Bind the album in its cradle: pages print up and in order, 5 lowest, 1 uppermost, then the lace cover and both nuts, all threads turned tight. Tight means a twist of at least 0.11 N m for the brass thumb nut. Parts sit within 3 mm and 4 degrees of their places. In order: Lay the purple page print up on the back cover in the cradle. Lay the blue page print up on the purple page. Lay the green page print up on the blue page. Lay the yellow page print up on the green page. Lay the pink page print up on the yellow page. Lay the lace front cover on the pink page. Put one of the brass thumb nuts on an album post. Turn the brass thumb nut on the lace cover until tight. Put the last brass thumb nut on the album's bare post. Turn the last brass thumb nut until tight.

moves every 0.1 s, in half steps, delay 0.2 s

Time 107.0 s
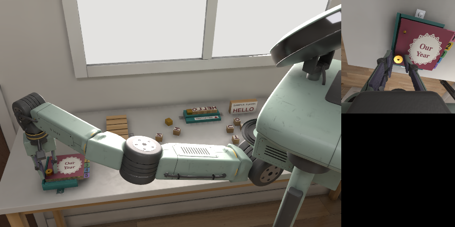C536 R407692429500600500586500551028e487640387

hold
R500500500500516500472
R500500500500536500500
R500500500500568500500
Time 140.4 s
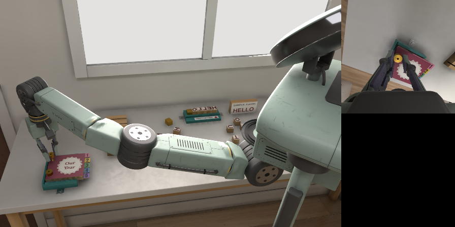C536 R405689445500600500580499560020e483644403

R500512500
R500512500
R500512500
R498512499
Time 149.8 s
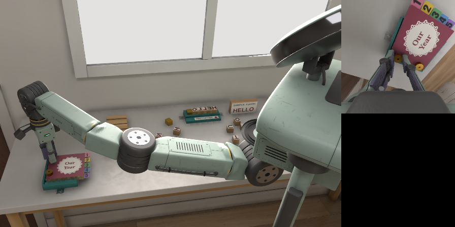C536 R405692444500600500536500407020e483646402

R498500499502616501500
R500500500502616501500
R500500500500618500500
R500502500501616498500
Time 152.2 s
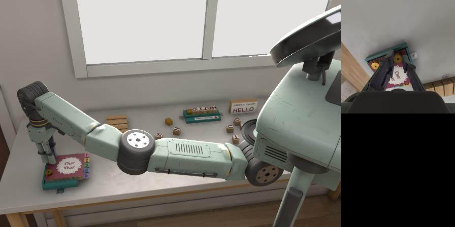C536 R404692444500600500513500599021e482648402

R500500500500386500500
R500500500500384500500
R500500500500384500500
R500500500500382500500
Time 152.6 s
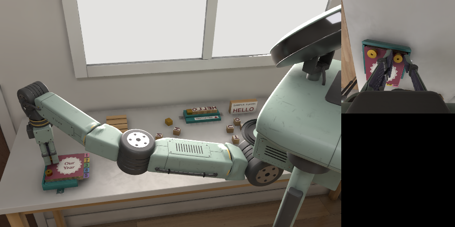C536 R404692445500600500447500585028e482647402

R500500500500384500500
R500500500500384500500
R500500500500384500500e498504501
R500500500500386500500
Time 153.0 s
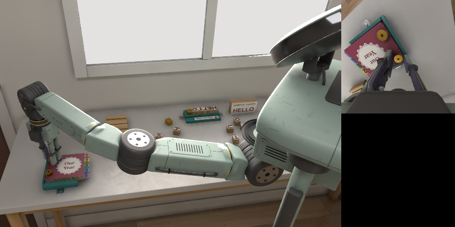C536 R404692445500600500402500519028e483647402

R500502500500384500500
R500500500500382500500
R500500500500384500500
R500500500500384500500
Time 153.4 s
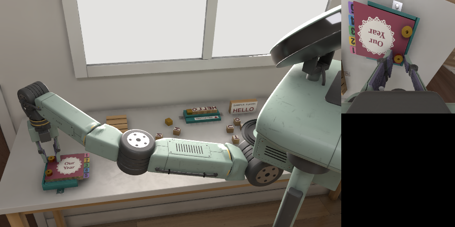C536 R404692445500600500419500441028e483647402

R500500500501384498500
R500500500501382498500
R500500500498384499500
R500500500498384499500
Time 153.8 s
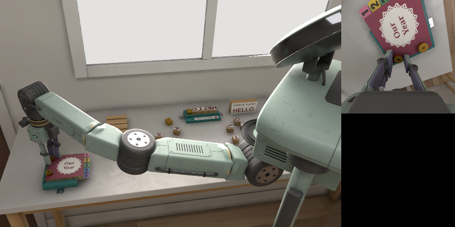C536 R404692444500600501489501401028e483647402

R500498500500382500500
R500500500500382500500
R500500500500384500500
R500500500500382500500
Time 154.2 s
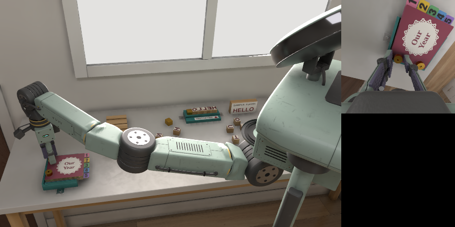C536 R404692445500600500565500424028e483646402

R500500500498382499500
R500500500498382499500
R500500500500384500500
R501500498500390500500
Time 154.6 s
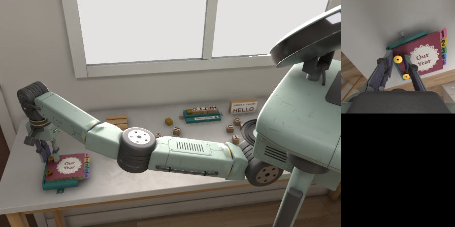C536 R404692445500600500600500496028e483645403

R501500498500430500500
hold
R500500500500494500500
hold
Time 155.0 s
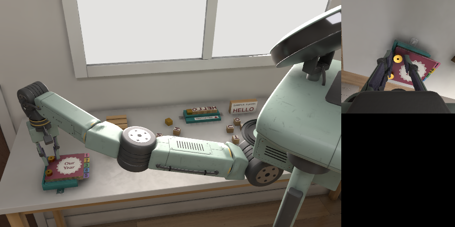C536 R404692444500600500584500555028e483645402

hold
R499500502500516500472
R499500502500538500500
R500500500500570500500
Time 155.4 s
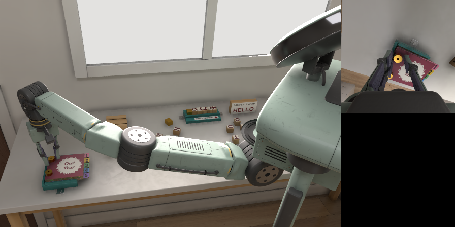C536 R404692444500600500584500555028e483645402

R500500500500598500500
R500500500500612500500
R500500500500618500500
R500502500500616500500
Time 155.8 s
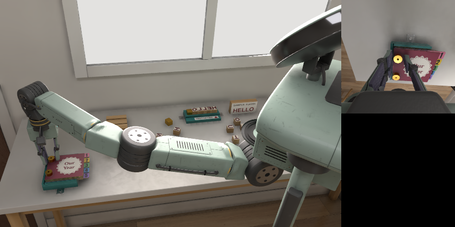C536 R404692445500600500600500504024e483645402

R500502500500618500500
R500502500500616500500
R500500500502618501500
R500500500502618501500
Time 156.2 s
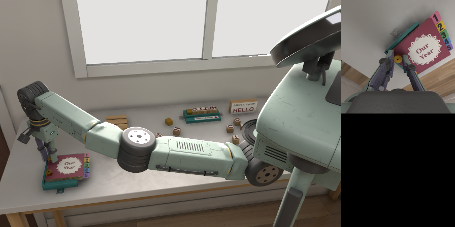C536 R404692444500600500571500429020e483646402

R500502500500618500500
R500502500500616500500
R500500500500616500500
R500500500500616500500
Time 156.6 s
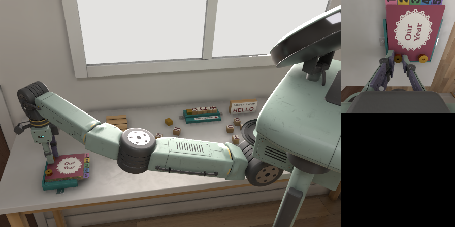C536 R404692444500600500496500400020e483646402

R500502500500618500500
R500502500500616500500
R500500500500616500500
R500500500500616500500
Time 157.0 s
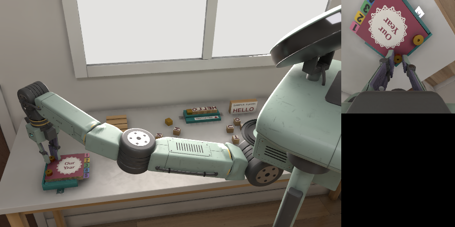C536 R404692444500600500424500436020e483647402

R500502500501616498500
R500502500501616498500
R500500500500616500500
R502500501500616500500
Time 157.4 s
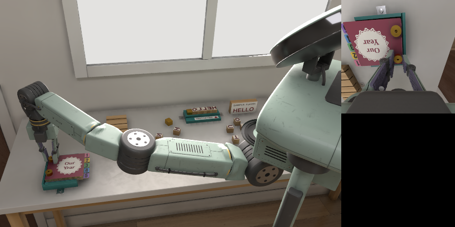C536 R404692444500600500401500512020e482647402

R500500500501618498500
R500502500501616498500
R500500500500616500500
R501500498500618500500
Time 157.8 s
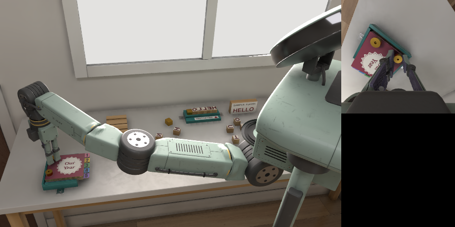C536 R404692445500600500441500581020e482648403

R501502498500610500500
R500500500500574500500
hold
hold
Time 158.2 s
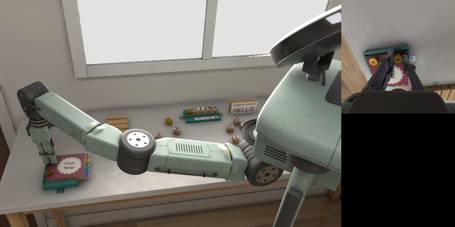C536 R404692445500600500515500599020e482648402

hold
R500500500500484500510
R500500500500462500508
R500500500500430500500
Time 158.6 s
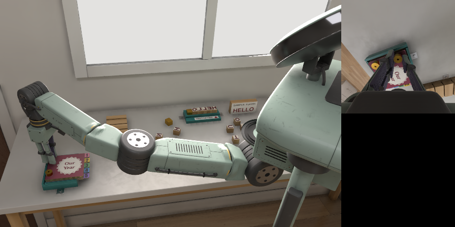C536 R404692445500600500519500598020e482648402

R500500500500402500500
R500500500500386500500
R500500500500384500500
R500500500500384500500
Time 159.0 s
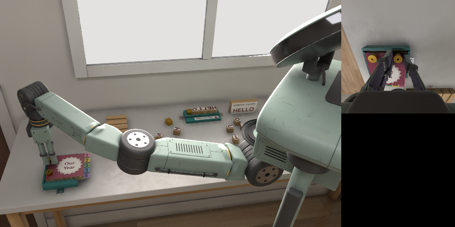C536 R404692445500600500466500594028e482647402

R500500500500384500500e498508499
R500500500500384500500
R500502500500384500500
R501500498500384500500
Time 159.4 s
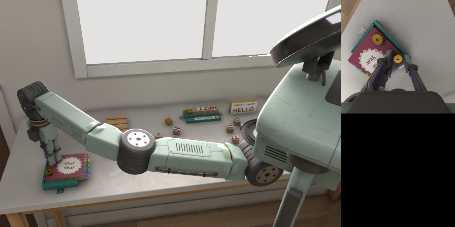C536 R404692445500600500408500539028e482648402

R501500498500382500500
R500500500500384500500
R499500502498384499500
R500500500500384500500
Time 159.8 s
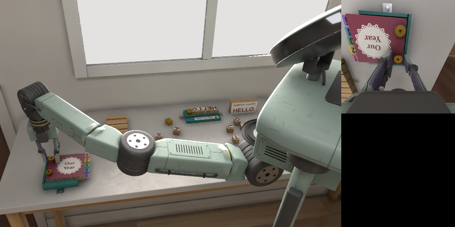C536 R404692444500600500409500459028e482648402

R500500500500382500500
R501500498500384500500
R499500502500382500500
R500500500500382500500
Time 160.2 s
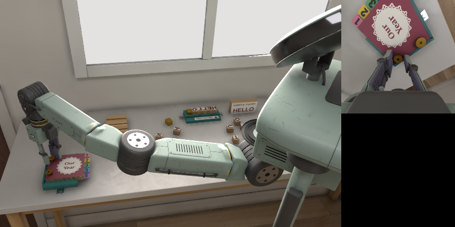C536 R404692444500600500468500405028e482647402

R500500500500384500500
R500500500500382500500
R500500500500382500500
R500500500500384500500
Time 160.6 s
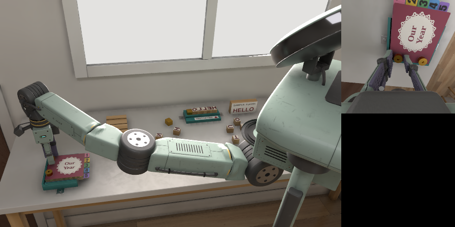C536 R404692444500600500548500412028e483647402

R500500500500382500500
R500500500501384498500
R500500500501382498500
R500500500500384500500
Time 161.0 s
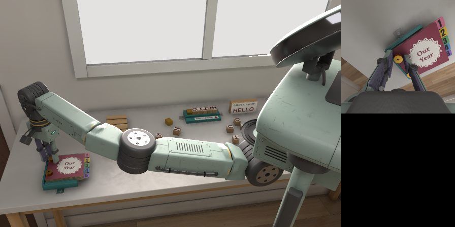C536 R404692445500600500597500476028e483646402

R500500500498392499500
R500498500500430500500
R500500500500470500500
hold
